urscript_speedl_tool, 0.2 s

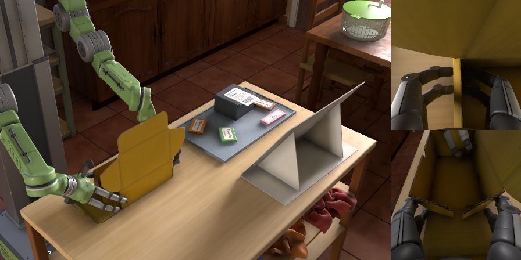R -249 1036 1099, 55 65 53, 70 0 -72, 126, tips 18 -74 146, 18 78 145, -18 67 147, -18 -66 147. L -65 1047 1220, 36 85 -38, -73 0 -68, 6, tips 18 11 128, 18 -11 127, -18 -10 127, -18 14 126. Base. Camera 1068, 1 59 81, 100 -3 0

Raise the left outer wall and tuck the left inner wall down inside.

speedl(in_tool([0.000, 0.000, 0.000, 0.00, 0.00, 0.00]), a=5) # right
rq_move(10) # right
set_thumb([0.000, 0.000, 0.000]) # right
set_index([0.000, 0.000, 0.000]) # right
set_middle([0.000, 0.000, 0.000]) # right
set_ring([0.000, 0.000, 0.000]) # right
speedl(in_tool([0.000, 0.000, 0.000, 0.00, 0.00, 0.00]), a=5) # left
rq_move(255) # left
set_thumb([0.000, -0.014, -0.007]) # left
set_index([0.000, 0.022, -0.012]) # left
set_middle([0.000, 0.019, -0.012]) # left
set_ring([0.000, -0.022, -0.009]) # left
set_base([0.000, 0.000, 0.00])
